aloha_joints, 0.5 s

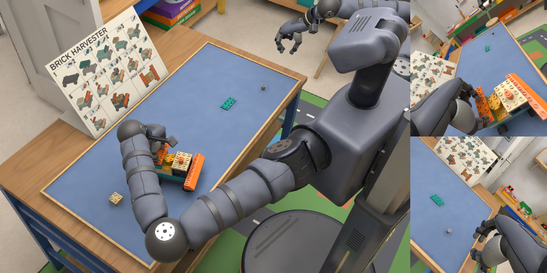R joints 99 76 -93 122 80 -60 25, 483 -274 912, 0 0 -100, 91 42 0, 19, tips 15 30 124, 24 64 125, 6 64 125, -10 40 66, -21 39 60. L joints 50 85 -50 110 109 -62 -36, 443 344 865, -3 -1 -100, -55 83 1, 21, tips 15 -22 124, 15 -72 126, 6 -44 67, -10 -42 59, -21 -41 54. Torso joints 566. Base. Camera -243 756 1859, 49 -43 -76, -66 -75 0
[0.878, 1.476, -0.867, 1.928, 1.909, -1.085, -0.635, 0.22, 0.015, -0.022, 0.124, 0.015, -0.072, 0.126, 0.006, -0.044, 0.067, -0.010, -0.042, 0.059, -0.021, -0.041, 0.054, 1.725, 1.334, -1.619, 2.138, 1.402, -1.039, 0.436, 0.20, 0.015, 0.030, 0.124, 0.024, 0.064, 0.125, 0.006, 0.064, 0.125, -0.010, 0.040, 0.066, -0.021, 0.039, 0.060, 0.566, 0.000, 0.000, 0.000]

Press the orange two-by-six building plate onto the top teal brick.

[0.861, 1.467, -0.878, 1.917, 1.899, -1.069, -0.648, 0.06, 0.016, -0.032, 0.122, 0.017, -0.061, 0.124, 0.006, -0.044, 0.064, -0.010, -0.043, 0.057, -0.021, -0.042, 0.051, 1.725, 1.328, -1.619, 2.134, 1.401, -1.041, 0.438, 0.20, 0.015, 0.030, 0.124, 0.024, 0.064, 0.125, 0.006, 0.063, 0.125, -0.010, 0.040, 0.066, -0.021, 0.039, 0.059, 0.566, 0.000, 0.000, 0.000]
